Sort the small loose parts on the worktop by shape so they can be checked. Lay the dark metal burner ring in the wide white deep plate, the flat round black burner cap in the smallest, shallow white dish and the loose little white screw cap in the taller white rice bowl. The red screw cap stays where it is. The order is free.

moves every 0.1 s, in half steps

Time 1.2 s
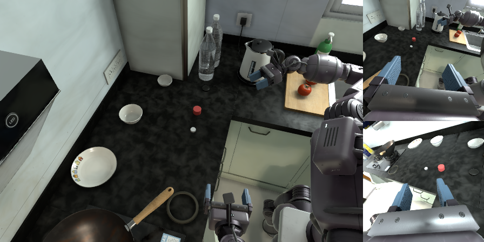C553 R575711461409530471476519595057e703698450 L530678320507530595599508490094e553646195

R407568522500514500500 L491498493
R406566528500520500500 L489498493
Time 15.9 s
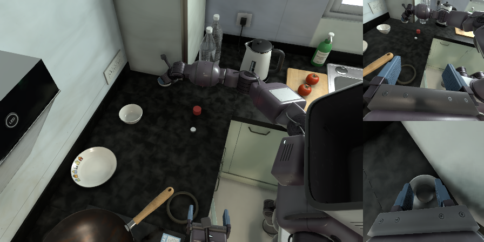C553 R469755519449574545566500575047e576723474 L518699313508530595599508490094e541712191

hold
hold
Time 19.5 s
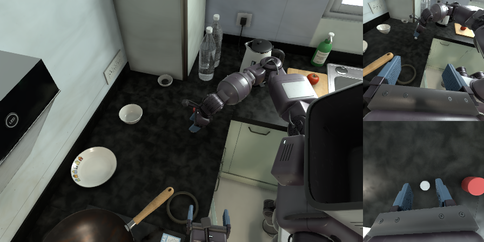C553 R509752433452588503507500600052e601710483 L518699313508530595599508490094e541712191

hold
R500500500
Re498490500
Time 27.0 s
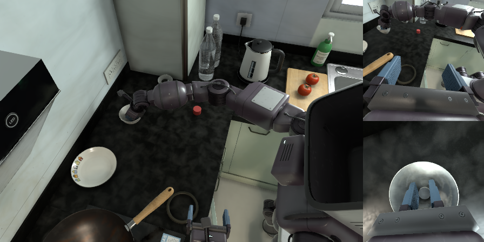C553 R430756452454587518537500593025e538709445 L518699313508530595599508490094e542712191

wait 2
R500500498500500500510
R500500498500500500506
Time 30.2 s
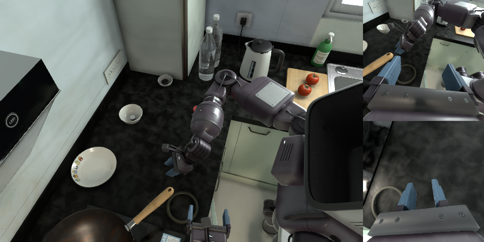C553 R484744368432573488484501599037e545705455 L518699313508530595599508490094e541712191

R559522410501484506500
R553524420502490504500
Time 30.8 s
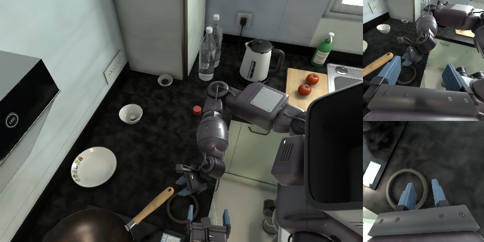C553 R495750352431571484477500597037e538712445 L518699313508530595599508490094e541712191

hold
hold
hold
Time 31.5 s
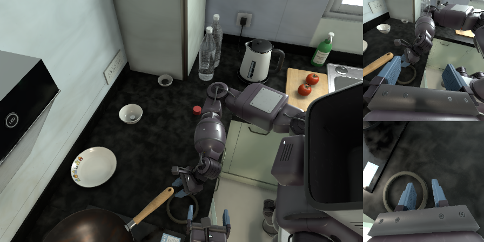C553 R491754351432571481473500596037e538713445 L518699313508530595599508490094e541712191

R488538497e502514500
R494530499500496500500
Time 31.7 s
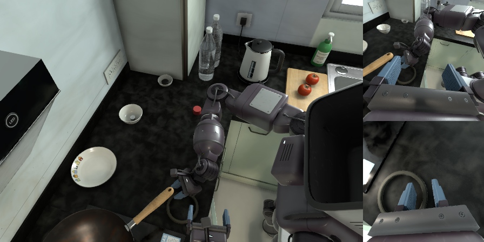C553 R490758351433571479470500596037e538715445 L518699313508530595599508490094e541712191

R500516500
hold
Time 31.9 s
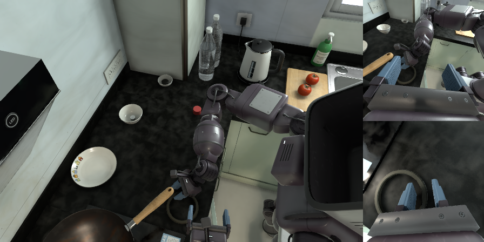C553 R490759351433571479470500595037e538716445 L518699313508530595599508490094e541712191

hold
R500500500500500500463
hold
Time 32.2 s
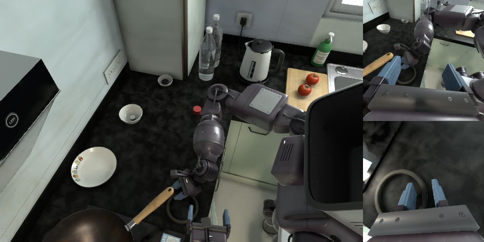C553 R490759351433571479470500595037e538716445 L518699313508530595599508490094e541712191

hold
hold
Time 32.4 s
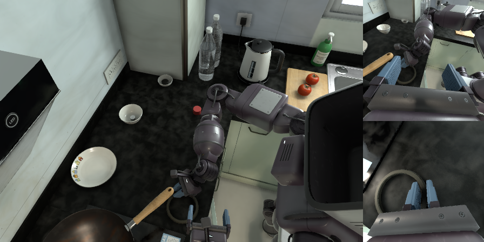C553 R490759351433571479470500595014e538716445 L518699313508530595599508490094e541712191

hold
hold
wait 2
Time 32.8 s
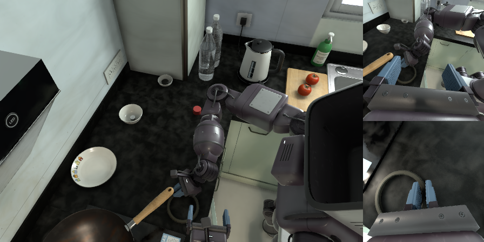C553 R490759351433571479470500595013e538716445 L518699313508530595599508490094e541712191

R500484502
R495466507
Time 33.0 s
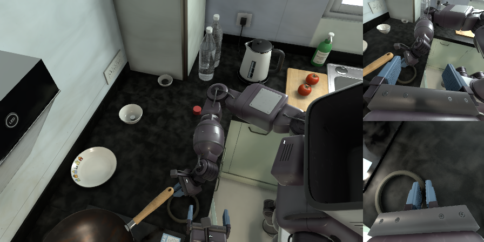C553 R490757351433571479470500595013e538715445 L518699313508530595599507490094e541712191

R475448525498504502500
R453444545498508502500
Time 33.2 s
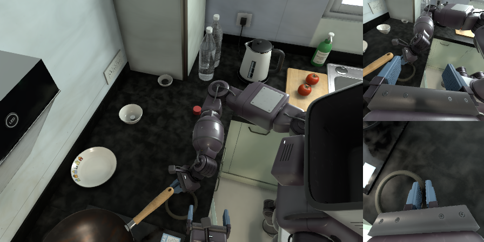C553 R487752354432570480472500596013e539712446 L518699313508530595599508490094e541712191

R427452560500516500500
R410464562500524500500
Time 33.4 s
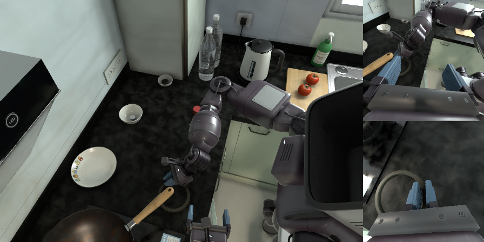C553 R479748360431571484477499597013e540708449 L518699313508530595599508490094e542712191

R400472561500528502500
R396480561498528502500
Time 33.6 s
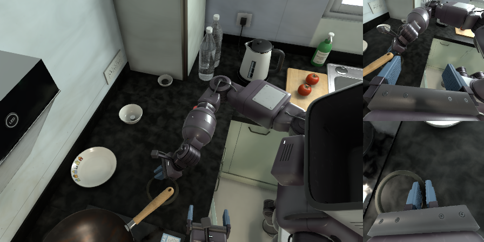C553 R469745367430570491487499599013e540707448 L518699313508530595599508490094e542712191

R395484559498528502500e484488480
R393488556500530500500
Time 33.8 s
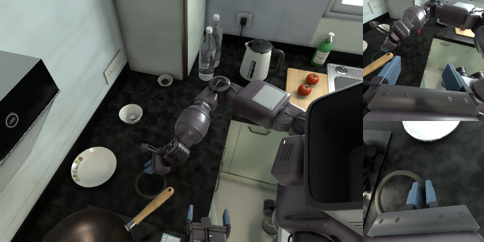C553 R458744372429570498497500600013e538706447 L518699313508530595599508490094e541712191

R391490552500528502500
R392494550500528502500
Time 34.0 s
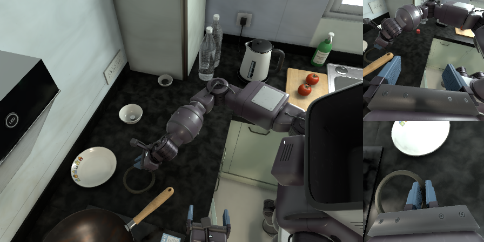C553 R447743378429570505507500600013e536705443 L518699313508530595599508490094e541712191

R392496548500528502500
R392496546500528502500
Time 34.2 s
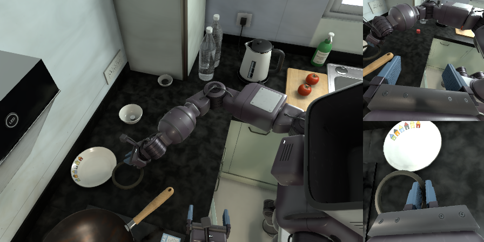C553 R436743383430570512517500599013e532706438 L518699313508530595599508490094e541712191

R395496542500528502500
R397498541500526502500
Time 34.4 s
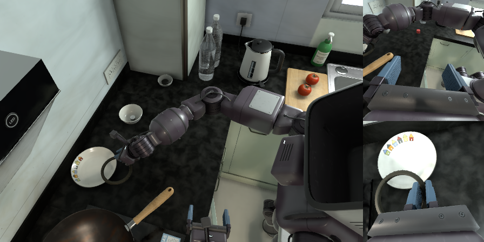C553 R426743387431570519526500596013e529706431 L518699313508530595599508490094e541712191

R406500532500522502500
R416502527500516502500
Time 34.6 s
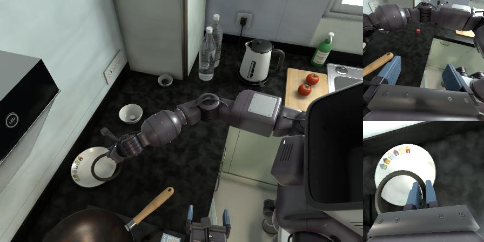C553 R416743391433570524533500594013e525707422 L518699313508530595599508490094e541712191

R429504522500512502500
R442502518
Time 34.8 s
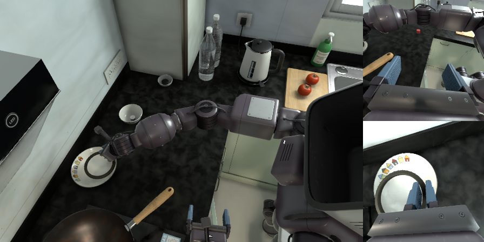C553 R409744393434570526537500593013e522708413 L518699313508530595599508490094e541712191

R459502509
R479500504
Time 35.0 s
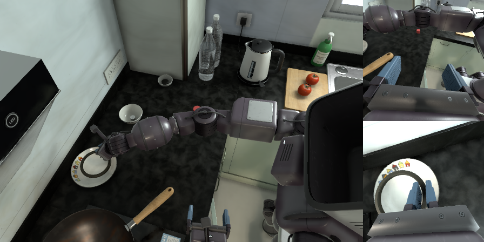C553 R406744394433570527537500593013e520708405 L518699313508530595599508490094e541712191

R494500499
hold
hold
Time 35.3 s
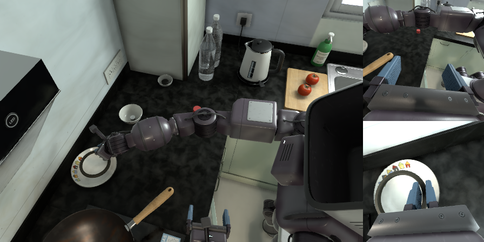C553 R405744394433569527537500593013e520708403 L518699313508530595599508490094e542712191

hold
R496512496
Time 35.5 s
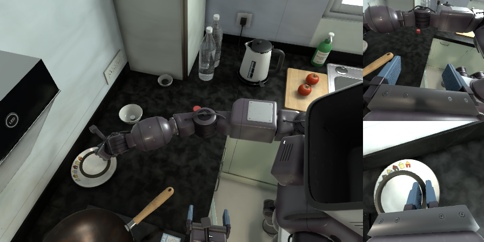C553 R405744394433569527537500593013e520708403 L518699313508530595599508490094e542712191

R493526493
R493542493
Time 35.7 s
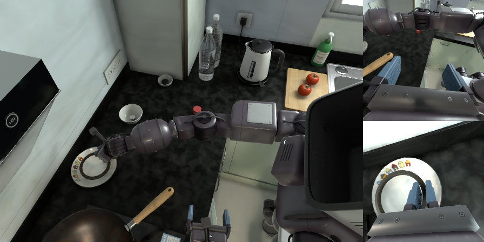C553 R404747393433570527537500593013e520709400 L518699313508530595599508490094e541712191

R494544497
R498538500
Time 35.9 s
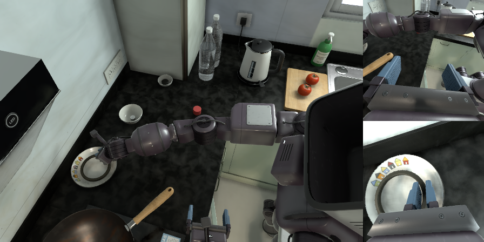C553 R404752393433570527537500593013e520711397 L518699313508530595599508490094e541712191

R500526498
R500512500
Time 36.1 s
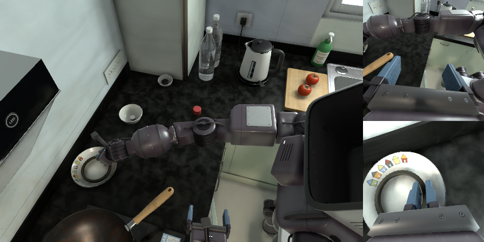C553 R404754393433570526537500593013e520713395 L518699313508530595599508490094e541712191

hold
R500502498
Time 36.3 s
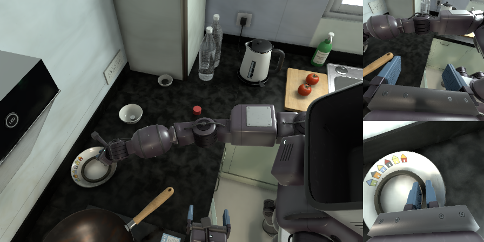C553 R404754393433570526537500593013e520713395 L518699313508530595599508490094e542712191

hold
hold
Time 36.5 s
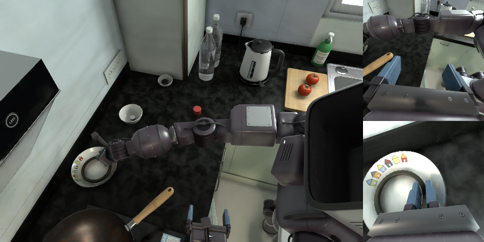C553 R404755393433570526537500593013e520713395 L518699313508530595599508490094e542712191

R500500498502500500510
R500500498502500500506
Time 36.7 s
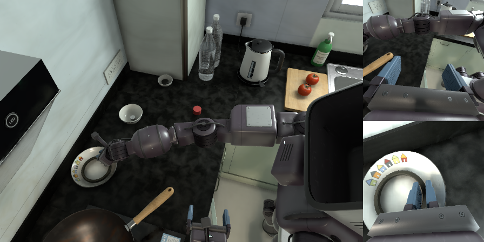C553 R404755393434570527537500593013e520713395 L518699313508530595599508490094e542712191

hold
hold
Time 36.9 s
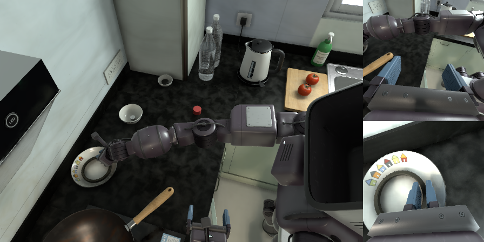C553 R404755393434570527537500593019e520713394 L518699313508530595599508490094e541712191

hold
hold
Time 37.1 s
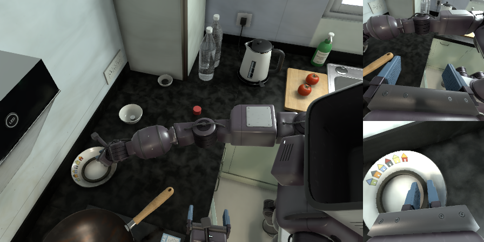C553 R404755393433570527537500593019e520713394 L518699313508530595599508490094e541712191

hold
hold
R498486502
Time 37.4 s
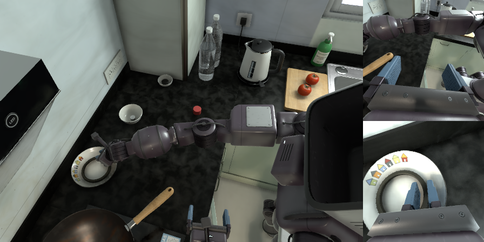C553 R404755393433570527537500593019e520713395 L518699313508530595599508490094e541712191

R500470502
R504442500
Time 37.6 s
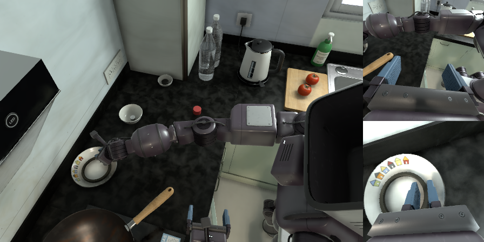C553 R404751393433569527537500593019e520712395 L518699313508530595599508490094e541712191

R512424499500500500540e501458559
R524410501498500500540e507448577
